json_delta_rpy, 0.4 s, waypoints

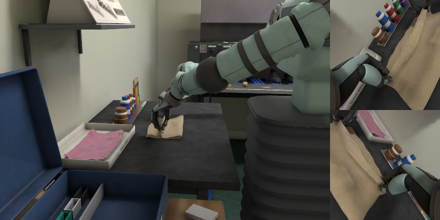R 468 -369 41, 0 1 -100, 95 32 0, 0, tips 14 36 104, 18 48 105, 4 44 105. L 460 -154 40, -1 1 -100, -95 31 1, 0, tips 13 -34 104, 17 -46 104, 4 -43 105. Base. Camera 311 948 413, 12 -96 -26, -99 -12 0

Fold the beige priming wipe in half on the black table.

{"right": {"position": {"x": 16.3, "y": -1.7, "z": -17.8}, "rotation": {"roll": -0.4, "pitch": -0.2, "yaw": -0.1}, "thumb": {"thumb_x": 0.7, "thumb_y": 16.2, "thumb_z": -7.1}, "index": {"index_x": -1.2, "index_y": -12.2, "index_z": -5.0}, "middle": {"middle_x": 0.0, "middle_y": -5.7, "middle_z": -2.9}}, "left": {"position": {"x": 16.7, "y": 2.0, "z": -17.5}, "rotation": {"roll": 0.1, "pitch": -0.3, "yaw": -0.1}, "thumb": {"thumb_x": 2.0, "thumb_y": -16.2, "thumb_z": -6.9}, "index": {"index_x": -0.2, "index_y": 10.6, "index_z": -4.5}, "middle": {"middle_x": -0.2, "middle_y": 4.2, "middle_z": -2.3}}, "base": {"forward": 0.1, "left": 0.2, "turn_left": 0.0}}
